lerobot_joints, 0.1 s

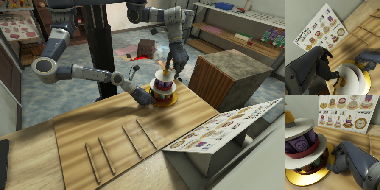R joints 29 64 -105 89 35 -27 90, 498 78 39, -11 64 -76, 98 17 0, 22, tips 17 22 124, 16 74 125, 6 44 73, -10 41 65, -21 39 58. L joints 40 92 -77 93 71 -83 46, 542 151 233, -13 1 -99, -99 10 13, 36, tips 14 -13 124, 15 -84 125, 7 -44 74, -10 -40 66, -21 -39 60. Torso joints 520. Base. Camera 946 -282 607, -60 40 -69, 52 85 5
{"right_j1.pos": 29.3, "right_j2.pos": 64.0, "right_j3.pos": -105.4, "right_j4.pos": 88.7, "right_j5.pos": 34.7, "right_j6.pos": -27.0, "right_j7.pos": 90.4, "right_grip.pos": 22, "right_thumb_x.pos": 16.7, "right_thumb_y.pos": 22.1, "right_thumb_z.pos": 123.9, "right_index_x.pos": 15.9, "right_index_y.pos": 73.7, "right_index_z.pos": 124.8, "right_middle_x.pos": 6.3, "right_middle_y.pos": 43.5, "right_middle_z.pos": 72.6, "right_ring_x.pos": -9.7, "right_ring_y.pos": 40.5, "right_ring_z.pos": 64.6, "right_little_x.pos": -21.3, "right_little_y.pos": 38.8, "right_little_z.pos": 58.1, "left_j1.pos": 40.4, "left_j2.pos": 92.0, "left_j3.pos": -76.5, "left_j4.pos": 92.9, "left_j5.pos": 71.3, "left_j6.pos": -82.9, "left_j7.pos": 45.9, "left_grip.pos": 38, "left_thumb_x.pos": 14.4, "left_thumb_y.pos": -12.6, "left_thumb_z.pos": 123.9, "left_index_x.pos": 14.7, "left_index_y.pos": -84.2, "left_index_z.pos": 125.3, "left_middle_x.pos": 6.6, "left_middle_y.pos": -43.8, "left_middle_z.pos": 74.3, "left_ring_x.pos": -9.9, "left_ring_y.pos": -40.3, "left_ring_z.pos": 66.0, "left_little_x.pos": -21.5, "left_little_y.pos": -38.7, "left_little_z.pos": 59.6, "t1.pos": 520.2, "forward.pos": 0.0, "left.pos": 0.0, "turn_left.pos": 0.0}

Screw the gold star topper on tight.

{"right_j1.pos": 29.2, "right_j2.pos": 63.4, "right_j3.pos": -105.6, "right_j4.pos": 88.4, "right_j5.pos": 34.2, "right_j6.pos": -27.1, "right_j7.pos": 90.4, "right_grip.pos": 26, "right_thumb_x.pos": 15.2, "right_thumb_y.pos": 19.4, "right_thumb_z.pos": 124.3, "right_index_x.pos": 15.6, "right_index_y.pos": 74.6, "right_index_z.pos": 125.1, "right_middle_x.pos": 6.3, "right_middle_y.pos": 43.6, "right_middle_z.pos": 72.0, "right_ring_x.pos": -9.7, "right_ring_y.pos": 40.6, "right_ring_z.pos": 64.8, "right_little_x.pos": -21.0, "right_little_y.pos": 38.8, "right_little_z.pos": 58.2, "left_j1.pos": 40.3, "left_j2.pos": 92.7, "left_j3.pos": -76.3, "left_j4.pos": 92.8, "left_j5.pos": 71.9, "left_j6.pos": -83.1, "left_j7.pos": 46.1, "left_grip.pos": 33, "left_thumb_x.pos": 16.0, "left_thumb_y.pos": -16.4, "left_thumb_z.pos": 124.8, "left_index_x.pos": 14.7, "left_index_y.pos": -79.7, "left_index_z.pos": 125.3, "left_middle_x.pos": 6.6, "left_middle_y.pos": -43.9, "left_middle_z.pos": 73.6, "left_ring_x.pos": -10.0, "left_ring_y.pos": -40.4, "left_ring_z.pos": 66.1, "left_little_x.pos": -21.2, "left_little_y.pos": -38.6, "left_little_z.pos": 59.7, "t1.pos": 521.2, "forward.pos": 0.0, "left.pos": -0.1, "turn_left.pos": 0.0}
